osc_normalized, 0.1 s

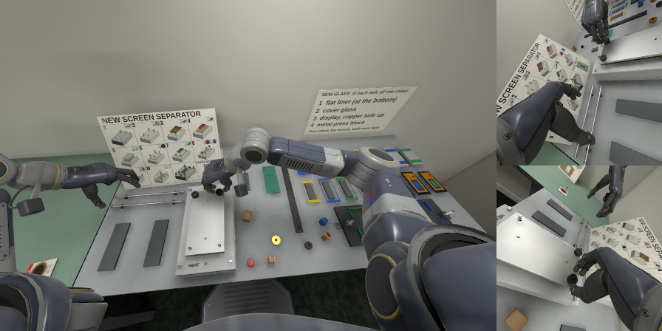R 402 64 134, 6 1 -100, 15 99 1, 24, tips 15 27 124, 24 66 126, 6 66 125, -10 42 57, -22 41 52. L 393 360 173, 0 0 -100, -65 76 0, 86, tips 15 4 125, 23 -97 126, 7 -97 125, -10 -40 66, -22 -39 60. Base. Head -6 52. Camera 108 -6 623, 62 -6 -78, -10 -99 0

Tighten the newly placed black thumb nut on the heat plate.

[0.003, -0.003, 0.003, 0.000, 0.000, 0.000, 0.47, 0.000, 0.000, 0.000, 0.000, 0.000, 0.000, 0.000, 0.000, 0.000, 0.000, 0.004, -0.007, 0.001, -0.004, 0.012, 0.000, 0.000, 0.000, 0.000, 0.000, 0.000, -0.79, 0.000, 0.000, 0.000, 0.000, 0.000, 0.000, 0.000, 0.000, 0.000, 0.000, 0.000, 0.000, 0.000, 0.000, 0.000, 0.000, 0.000, 0.000, 0.000, 0.000]
